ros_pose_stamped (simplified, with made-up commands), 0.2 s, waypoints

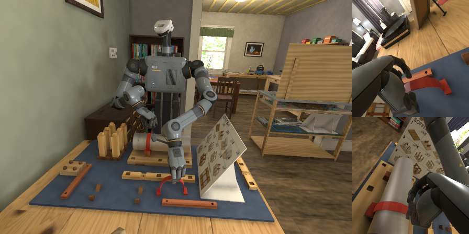R 416 -42 902, -1 0 -100, 22 97 0, 0, tips 16 40 107, 24 51 108, 6 44 69, -13 41 61. L 715 130 811, -1 0 -100, -94 -35 0, 19, tips 17 -22 108, 26 -71 108, 6 -44 74, -13 -40 67. Base. Camera 1332 159 1322, -94 -5 -34, -7 100 5
right_pose: {position: {x: 0.4164, y: -0.0419, z: 0.9024}, orientation: {x: -0.112, y: -0.994, z: 0.002, w: 0.003}}
right_gripper: {position: 0.0000}
right_thumb: {thumb_x: 0.0159, thumb_y: 0.0402, thumb_z: 0.1067}
right_index: {index_x: 0.0243, index_y: 0.0507, index_z: 0.1083}
right_middle: {middle_x: 0.0056, middle_y: 0.0435, middle_z: 0.0689}
right_ring: {ring_x: -0.0133, ring_y: 0.0415, ring_z: 0.0611}
left_pose: {position: {x: 0.7152, y: 0.1298, z: 0.8106}, orientation: {x: -0.823, y: 0.569, z: 0.004, w: 0.000}}
left_gripper: {position: 0.0191}
left_thumb: {thumb_x: 0.0172, thumb_y: -0.0217, thumb_z: 0.1075}
left_index: {index_x: 0.0262, index_y: -0.0709, index_z: 0.1084}
left_middle: {middle_x: 0.0056, middle_y: -0.0436, middle_z: 0.0744}
left_ring: {ring_x: -0.0131, ring_y: -0.0404, ring_z: 0.0668}
base: {forward: 0.0000, left: 0.0000, turn_left: 0.000}

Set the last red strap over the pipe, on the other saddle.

right_pose: {position: {x: 0.4164, y: -0.0420, z: 0.9024}, orientation: {x: -0.112, y: -0.994, z: 0.002, w: 0.003}}
right_thumb: {thumb_x: 0.0167, thumb_y: 0.0411, thumb_z: 0.1065}
right_index: {index_x: 0.0241, index_y: 0.0495, index_z: 0.1081}
right_ring: {ring_x: -0.0134, ring_y: 0.0414, ring_z: 0.0608}
left_pose: {position: {x: 0.7151, y: 0.1298, z: 0.8106}, orientation: {x: -0.823, y: 0.569, z: 0.004, w: 0.000}}
left_gripper: {position: 0.0128}
left_thumb: {thumb_x: 0.0171, thumb_y: -0.0260, thumb_z: 0.1075}
left_index: {index_x: 0.0262, index_y: -0.0669, index_z: 0.1084}
left_middle: {middle_x: 0.0056, middle_y: -0.0435, middle_z: 0.0739}
left_ring: {ring_x: -0.0131, ring_y: -0.0404, ring_z: 0.0670}
